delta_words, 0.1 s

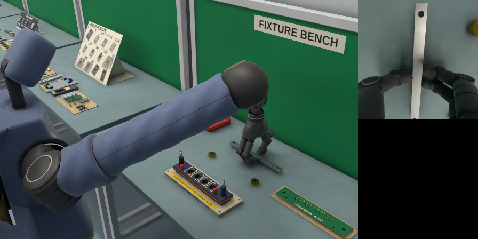R 245 918 1309, 0 100 0, -80 1 -60, 14, tips 0 -21 158, 15 16 159, -15 16 159. Base. Camera 927, -3 49 87, 100 5 0

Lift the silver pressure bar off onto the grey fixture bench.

R right 0 close 14t500507498i500493497m500493497 B500500500
